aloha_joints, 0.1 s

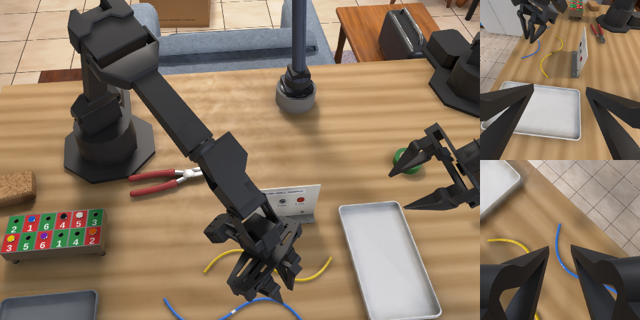R joints 32 24 91 3 42 168, 506 -184 66, 32 24 -92, 66 -75 3, 27. L joints 36 20 88 52 53 98, 409 55 156, -5 -75 -66, -100 5 1, 66. Camera 757 -315 764, -61 14 -78, 22 98 0
[0.632, 0.357, 1.543, 0.903, 0.932, 1.708, 1.00, 0.557, 0.416, 1.587, 0.053, 0.725, 2.940, 0.41]

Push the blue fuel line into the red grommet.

[0.632, 0.357, 1.543, 0.903, 0.932, 1.708, 1.00, 0.557, 0.449, 1.587, 0.061, 0.689, 2.908, 0.42]
